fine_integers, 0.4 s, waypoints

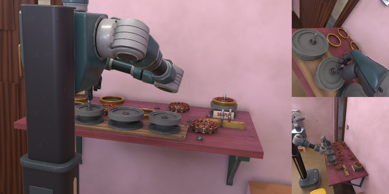R 472 150 120, 0 1 -100, 89 46 1, 1, tips 15 41 123, 24 56 125, 6 57 124, -10 41 57, -22 41 52. Base. Camera -814 -447 478, 94 24 -24, 26 -96 4
47190,14951,12018,-16247,-26845,-209,64,1477,4051,12292,2380,5569,12463,563,5660,12357,-976,4127,5722,-2155,4063,5212,0,0,0

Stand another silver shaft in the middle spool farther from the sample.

47016,14817,9219,-16239,-26820,-91,0,1674,4990,12010,2268,5127,12356,569,5397,12308,-1071,4264,5560,-2123,4079,5199,-6,3,5
